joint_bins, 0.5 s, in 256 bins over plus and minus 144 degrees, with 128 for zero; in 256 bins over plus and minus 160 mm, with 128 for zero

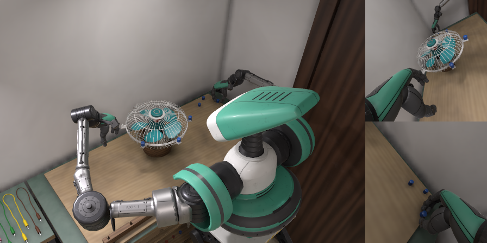R joints 75 61 -75 56 105 -48 -35, 616 -471 33, 0 1 -100, 94 34 0, 19, tips 15 29 124, 24 62 126, 7 64 125, -10 41 66, -21 39 59. L joints 90 63 -66 95 105 -74 -28, 528 235 235, 0 0 -100, -51 86 0, 60, tips 15 -9 125, 24 -84 126, 7 -84 125, -10 -40 66, -21 -40 59. Torso joints 244. Base. Camera -349 637 1159, 56 -49 -67, -64 -77 4

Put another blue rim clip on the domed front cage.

128 128 128 128 128 128 128 17 128 129 128 128 124 128 128 120 128 128 128 128 128 128 128 128 128 128 128 128 128 128 160 128 128 128 128 128 128 128 128 128 128 128 128 128 128 128 128 128 128 128
